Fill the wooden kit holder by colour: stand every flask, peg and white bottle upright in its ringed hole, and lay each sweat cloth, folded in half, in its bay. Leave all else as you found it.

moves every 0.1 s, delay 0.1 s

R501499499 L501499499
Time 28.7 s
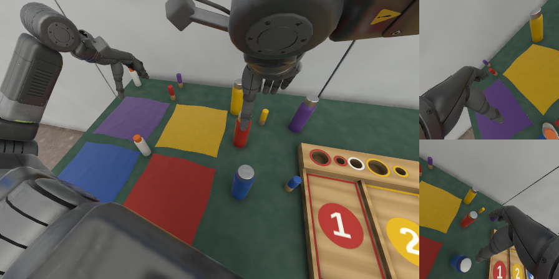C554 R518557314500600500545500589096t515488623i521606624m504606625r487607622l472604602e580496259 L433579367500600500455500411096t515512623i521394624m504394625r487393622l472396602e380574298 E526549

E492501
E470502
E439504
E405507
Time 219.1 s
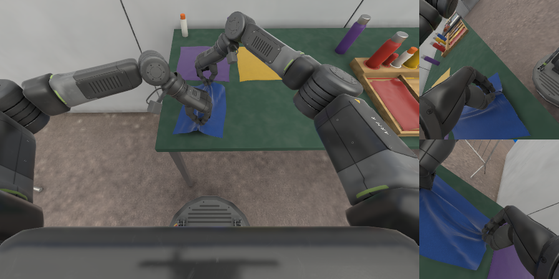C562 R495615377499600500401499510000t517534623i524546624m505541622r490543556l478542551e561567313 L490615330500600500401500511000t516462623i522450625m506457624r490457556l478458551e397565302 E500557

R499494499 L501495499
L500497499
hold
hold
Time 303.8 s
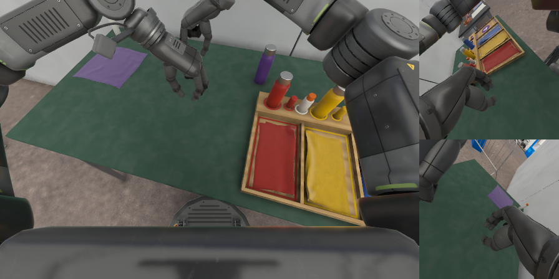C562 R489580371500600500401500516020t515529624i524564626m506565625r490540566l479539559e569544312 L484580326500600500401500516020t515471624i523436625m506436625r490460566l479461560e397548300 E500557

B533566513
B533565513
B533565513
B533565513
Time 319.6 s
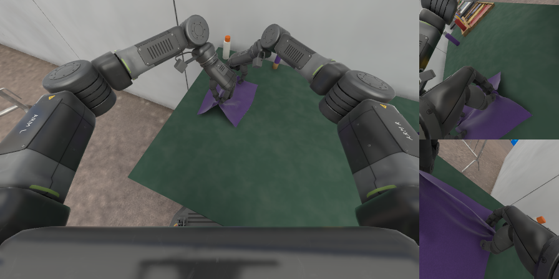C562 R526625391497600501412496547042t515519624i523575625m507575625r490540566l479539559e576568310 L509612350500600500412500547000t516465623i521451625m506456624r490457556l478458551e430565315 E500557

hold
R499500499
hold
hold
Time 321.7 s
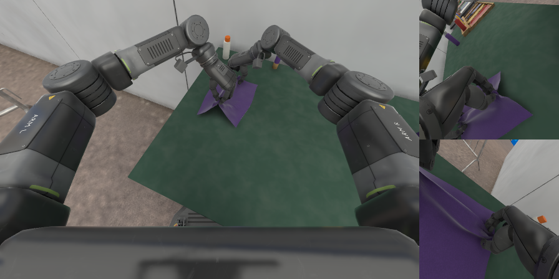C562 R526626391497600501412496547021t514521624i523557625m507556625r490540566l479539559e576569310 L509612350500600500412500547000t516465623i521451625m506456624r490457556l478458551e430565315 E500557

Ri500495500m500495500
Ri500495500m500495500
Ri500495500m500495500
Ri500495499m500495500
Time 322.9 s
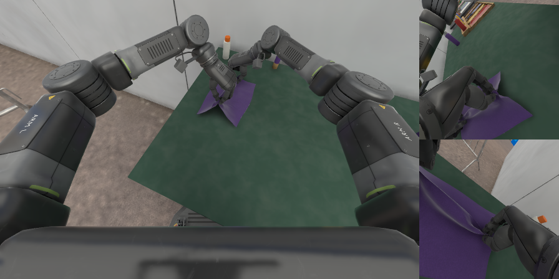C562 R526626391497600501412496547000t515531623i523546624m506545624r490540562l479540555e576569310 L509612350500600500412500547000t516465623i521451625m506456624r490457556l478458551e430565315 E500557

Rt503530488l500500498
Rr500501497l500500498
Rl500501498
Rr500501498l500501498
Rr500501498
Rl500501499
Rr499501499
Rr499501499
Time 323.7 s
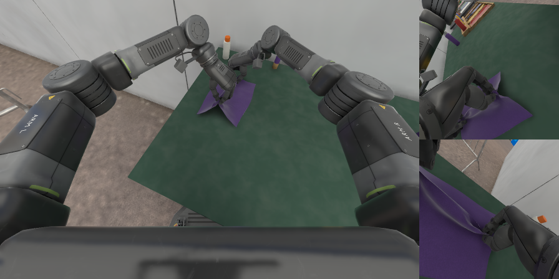C562 R526626391497600501412496547000t515531623i523547624m506545624r490542556l478542551e576569310 L509612350500600500412500547000t516465623i521451625m506456624r490457556l478458551e430565315 E500557

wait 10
R499498499
R500496499
R500492499
R500489500
R500487501
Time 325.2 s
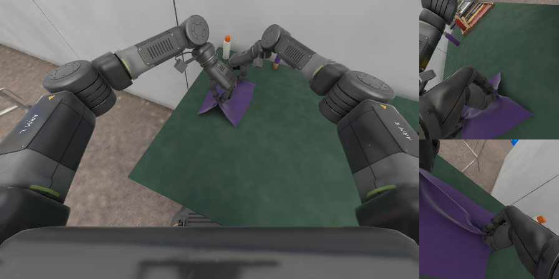C562 R526625391497600501412496547000t515531623i523547625m506545624r490542556l478542551e576568310 L509612350500600500412500547000t516465623i521451625m506456624r490457556l478458551e430565315 E500557

R500486501
R501486500
R501486500500499499500
R501485501499500498500
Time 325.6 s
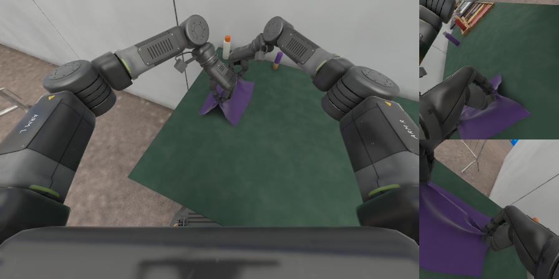C562 R526620392497600501412496547000t515531623i523547625m506545624r490542556l478542551e576566310 L509612350500600500412500547000t516465623i521451625m506456624r490457556l478458551e430565315 E500557

R500485501499500498500
R500488501
R500489501500500499500
R500491500499500499500
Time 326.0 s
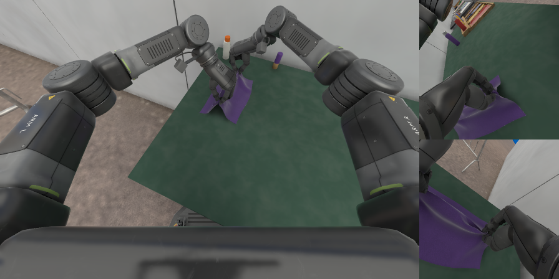C562 R527615393499600501411499546000t515531623i523547625m506545624r490542556l478542551e575563311 L509612350500600500412500547000t516465623i521451625m506456624r490457556l478458551e430565315 E500557

R500494499
hold
hold
hold
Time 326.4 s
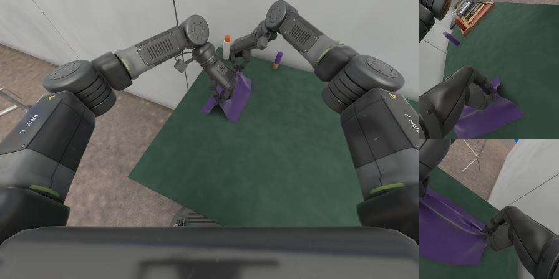C562 R527613393499600499411500546000t515531623i523547625m506545624r490542556l478542551e574561312 L509612350500600500412500547000t516465623i521451625m506456624r490457556l478458551e430565315 E500557

hold
R499496498e498495501 L499497498e499496501
R497493498 L498494497
R494488496501499500500 L496490496500499500500
R491486494500498500500 L495487495500498500500
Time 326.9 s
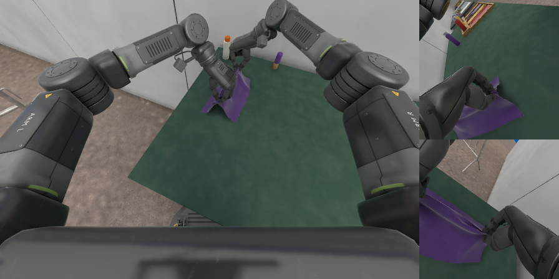C562 R526611393499600500411500546000t515531623i523547625m506545624r490542556l478542551e574560312 L508611349500600500412500547000t516465623i521451625m506456624r490457556l478458551e429563315 E500557

R490481494500498500500 L494483494500498500500
R488478494500498500500 L493481493500498500500
R486478492500498500500 L492480492500497500500
R485481491500497500500 L491481492500497500500
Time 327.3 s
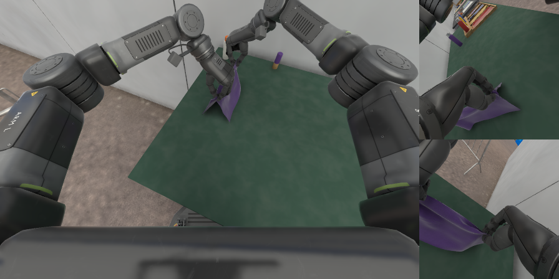C562 R522603391499600500410500543000t515531623i523547625m506545624r490542556l478542551e575557312 L506604347500600500410500544000t516465623i521451625m506456624r490457556l478458551e425561315 E500557

R483483491500496500500 L490483491500497500500
R481485490500496500500 L488485489500496500500
R479488490500495500500 L487487488500495500500e480492495
R479490489500495500500 L486488488500495500500
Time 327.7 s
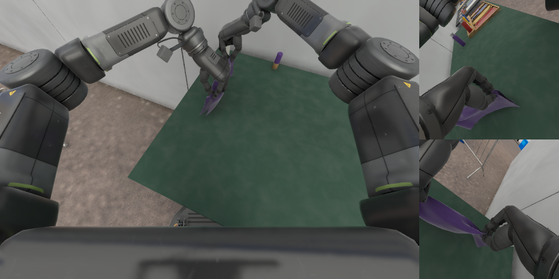C562 R514597388499600500408500538000t515531623i523547625m506545624r490542556l478542551e574554313 L501598343500600500408500539000t516465623i521451625m506456624r490457556l478458551e418558313 E500557

R478492489500495500500e490494502 L486490487499495500500
R478492489500495500500 L486491486499495500500
R478492489500495500500 L486492487500495500500
R478492488500495500500 L485492487500494500500
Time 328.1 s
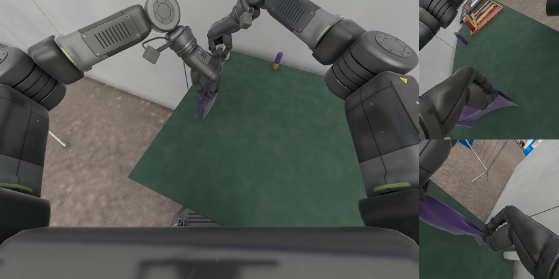C562 R505594384500600500405500531000t516531623i523547625m506545624r490542556l478542551e570552314 L495594338500600500405500532000t516465623i521451625m506456624r490457556l478458551e409555310 E500557

R479492489500495500500 L485492487500494500500
R479492489500494500500 L485492486500495500500
R479492489500494500500 L485492486500495500500
R479492489500495500500 L486492486499495500500
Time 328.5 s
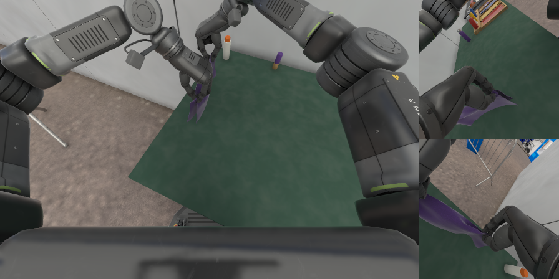C562 R496591380500600500403500523000t516531623i523547625m506545624r490542556l478542551e566551314 L489591333500600500403500524000t516464623i521451625m506456624r490457556l478458551e401554306 E500557

R481492490500496500500 L487493488499495500500
R484493491500496500500 L489494490500496500500
R489495494500497500500 L493495492500497500500
R494497496 L496496494
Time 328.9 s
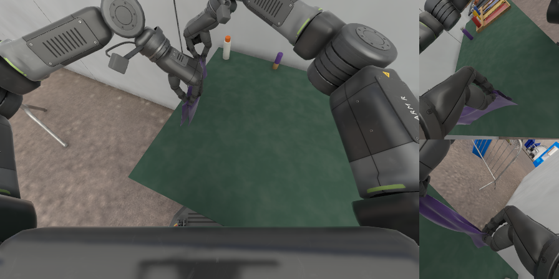C562 R488589376500600500402500517000t516531623i523547625m506545624r490542556l478542551e561549315 L484589329500600500402500518000t516464623i521451625m506456624r490457556l478458551e394553302 E500557

hold
hold
R501499499
hold
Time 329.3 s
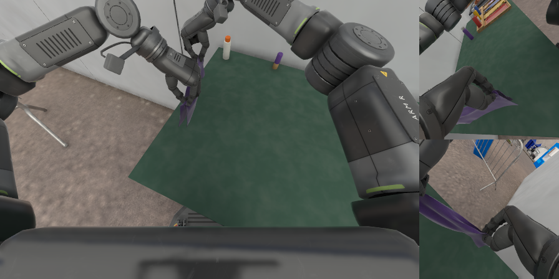C562 R487588376500600500401500517000t516531623i523547625m506545624r490542556l478542551e560549315 L483588328500600500401500517000t516464623i521451625m506456624r490457556l478458551e392553300 E500557

hold
hold
hold
hold
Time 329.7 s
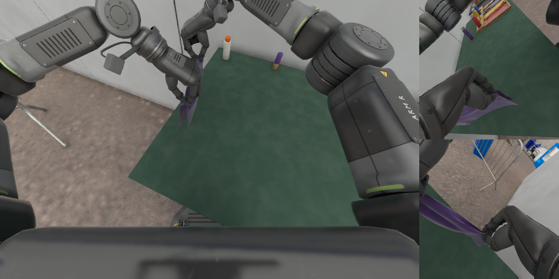C562 R487588376500600500401500517000t516531623i523547625m506545624r490542556l478542551e560549315 L483588328500600500401500517000t516464623i521451625m506456624r490457556l478458551e392553301 E500557

hold
hold
hold
hold
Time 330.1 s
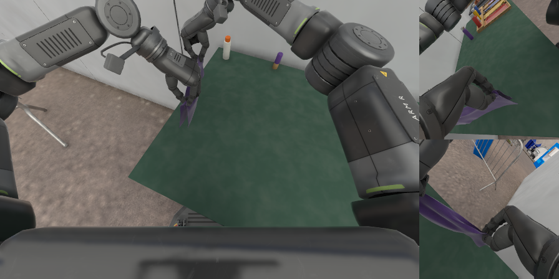C562 R487588376500600500401500517000t516531623i523547625m506545624r490542556l478542551e560549315 L483588328500600500401500517000t516464623i521451625m506456624r490457556l478458551e392553301 E500557

hold
hold
hold
hold
B497496498
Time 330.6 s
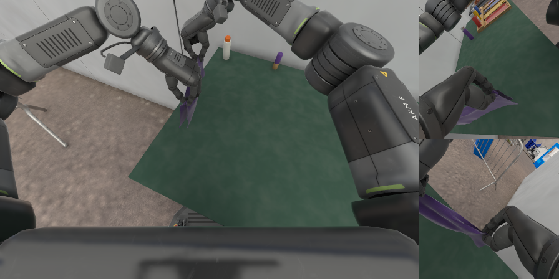C562 R487588376500600500401500517000t516531623i523547625m506545624r490542556l478542551e560549315 L483588328500600500401500517000t516464623i521451625m506456624r490457556l478458551e392553301 E500557

B492490495
B486483493
B480477490
B475471487
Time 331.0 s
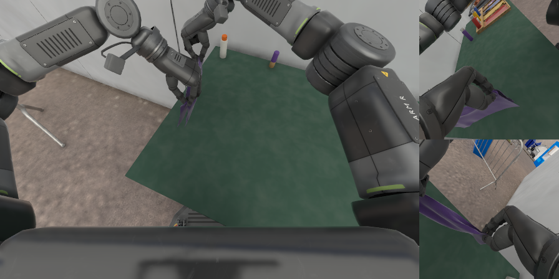C563 R488589375500600499401501517000t516531623i523547625m506545624r490542556l478542551e561549314 L483588328501600499401501517000t516464623i521451625m506456624r490457556l478458551e394553300 E500557

B471466484
B467461483
B463456481
B460453479
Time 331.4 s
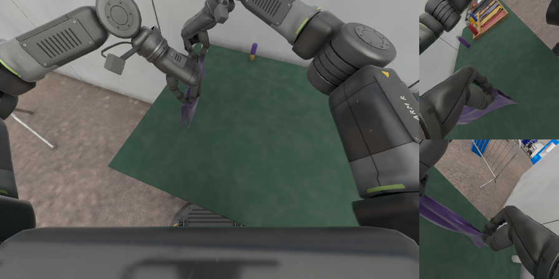C562 R487588376500600500401500517000t516531623i523547625m506545624r490542556l478542551e561549315 L483588328500600500401500517000t516464623i521451625m506456624r490457556l478458551e393553300 E500557

B459451478
B456448476
B454447476
B453447476
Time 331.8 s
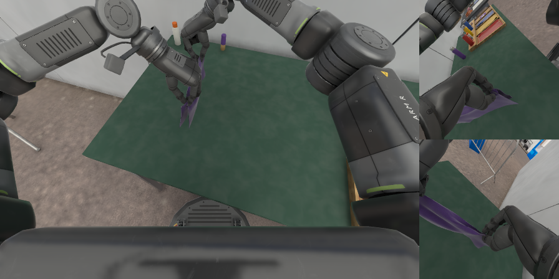C562 R487588376500600500401500517000t515531623i523547625m506545624r490542556l478542551e560549315 L483588328500600500401500517000t516464623i521451625m506456624r490457556l478458551e393553300 E500557

R500498498 B454446476
B455447476
B456449477
B458451478
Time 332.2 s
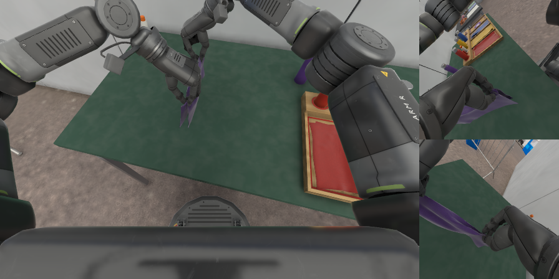C562 R487588376500600500401500517000t515531623i523547625m506545624r490542556l478542551e560549316 L483588328500600500401500517000t516465623i521451625m506456624r490457556l478458551e392553301 E500557

B461454479
B464458481
B468462483
B472467485
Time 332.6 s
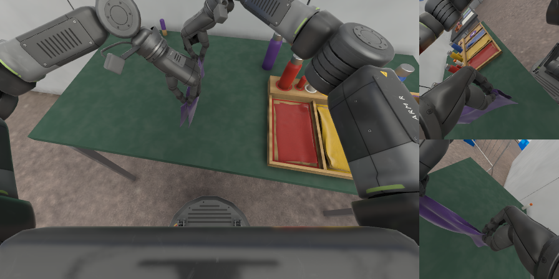C562 R487588376500600500401500517000t515531623i523547625m506545624r490542556l478542551e559549316 L483588328500600500401500517000t516465623i521451625m506456624r490457556l478458551e392553301 E500557

B477472488
B481478490
B487485493
B493491496
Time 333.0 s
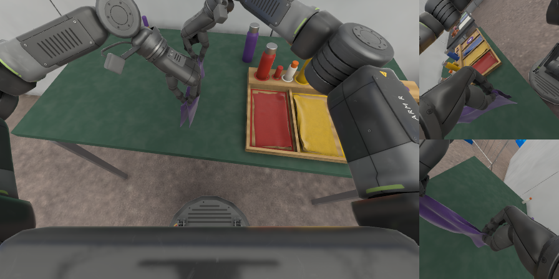C562 R487588376500600500401500517000t515531623i523547625m506545624r490542556l478542551e559549316 L483588329500600500401500517000t516465623i521451625m506456624r490457556l478458551e391553301 E500557

B497496499
B499495500
B499490500
B498482500
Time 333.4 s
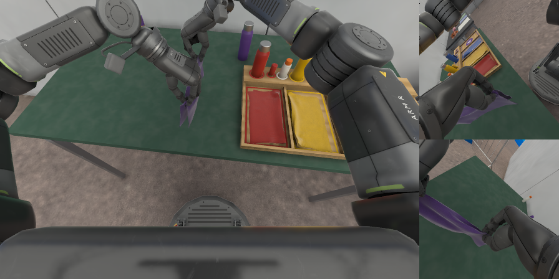C562 R487588376500600500401500517000t515531623i523547625m506545624r490542556l478542551e560549315 L483588329500600500401500517000t516465623i521451625m506456624r490457556l478458551e393553301 E500557

B496475500
B495467499
B494461499
B493456500
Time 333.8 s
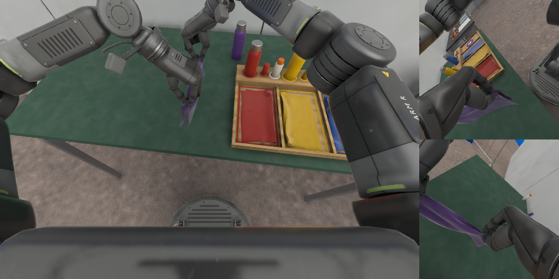C562 R488588376500600500401500517000t515531623i523547625m506545624r490542556l478542551e561549315 L484588328500600500401500517000t516465623i521451625m506456624r490457556l478458551e393553301 E500557

B492451500
B492446500
B491442500
B490437499
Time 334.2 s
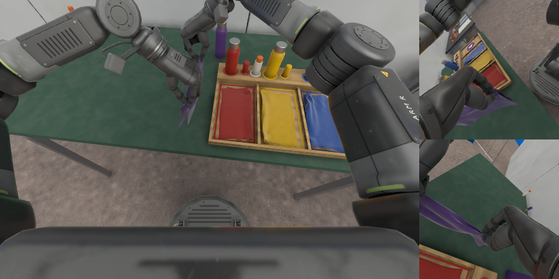C562 R487588376500600500401500517000t515531623i523547625m506545624r490542556l478542551e564549315 L483588328500600500401500517000t516465623i521451625m506456624r490457556l478458551e396553300 E500557

B490435499
B490432500
B489429500
B489429499
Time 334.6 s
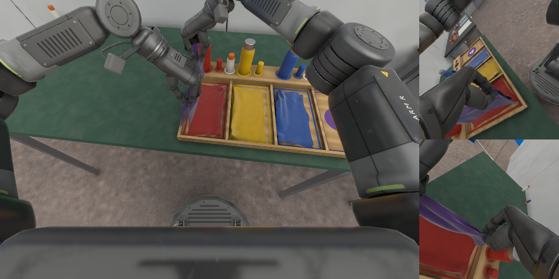C562 R487588376500600500401500517000t515531623i523547625m506545624r490542556l478542551e564549315 L483588328500600500401500517000t516465623i521451625m506456624r490457556l478458551e397553300 E500557

B489428499
B489428500
B489429500
B489431499
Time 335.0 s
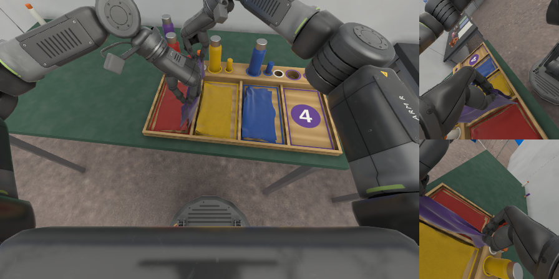C562 R487588376500600500401500517000t515531623i523547625m506545624r490542556l478542551e560549315 L483588328500600500401500517000t516465623i521451625m506456624r490457556l478458551e392553301 E500557

B489433499
B490436500
B491438500
B491443500
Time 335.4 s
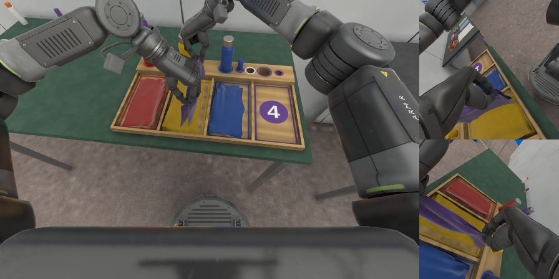C562 R487588376500600500401500517000t515531623i523547625m506545624r490542556l478542551e560549315 L483588328500600500401500517000t516465623i521451625m506456624r490457556l478458551e392553301 E500557

B492448499
B493453500
B494459500
B494465500
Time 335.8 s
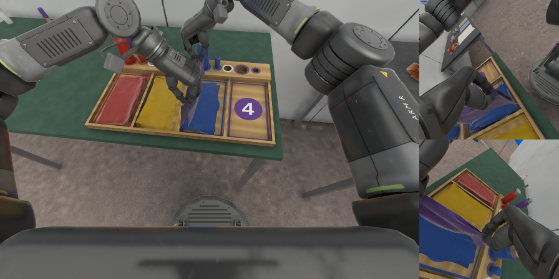C562 R487588376500600500401500517000t515531623i523547625m506545624r490542556l478542551e559549316 L483588328500600500401500517000t516465623i521451625m506456624r490457556l478458551e391553301 E500557

B495471499
B496478500
B498484500
B499491500
